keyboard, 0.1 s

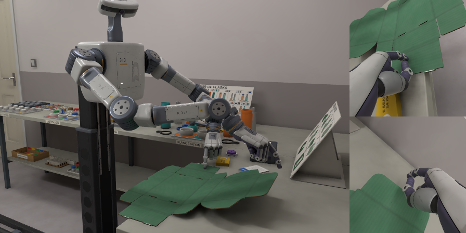R 267 349 911, 11 99 -5, 91 -12 -40, 0, tips 33 78 95, 29 110 121, 6 40 64, -10 38 59, -22 37 54. L 153 474 1283, -1 100 -5, 15 5 99, 0, tips 33 -78 94, 29 -112 121, 6 -40 64, -10 -38 59, -22 -37 55. Base. Camera 1280, 0 20 98, 100 0 0

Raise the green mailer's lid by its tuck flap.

R> d2 f9
